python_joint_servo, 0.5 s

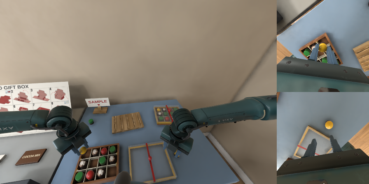R joints 94 55 -113 137 -103 75 -54, 300 -186 68, 0 1 -100, -69 -72 -1, 44. L joints 105 54 -121 126 -94 70 -63, 355 213 78, 0 0 -100, 73 -68 0, 26. Torso joints 355. Base. Camera 117 -12 523, 83 -11 -55, -13 -99 0
right.servo_j([1.645, 0.960, -1.966, 2.383, -1.790, 1.301, -0.935])
right.gripper.move(0.044)
left.servo_j([1.827, 0.946, -2.106, 2.199, -1.641, 1.223, -1.099])
left.gripper.move(0.026)
torso.move(0.355)
base.move(0.000, 0.000, 0.000)

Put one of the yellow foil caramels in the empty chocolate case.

right.servo_j([1.646, 1.137, -1.997, 2.371, -1.811, 1.297, -1.116])
left.servo_j([1.827, 0.944, -2.105, 2.197, -1.640, 1.224, -1.099])
left.gripper.move(0.023)
